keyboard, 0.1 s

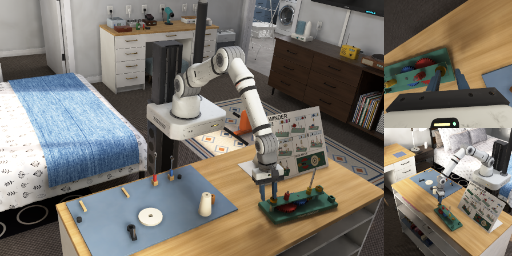R 364 861 1101, 18 98 -12, -96 16 -21, 36. Base. Camera 1811, 4 47 88, 100 -8 0

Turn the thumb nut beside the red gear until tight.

> d4 s2 x1
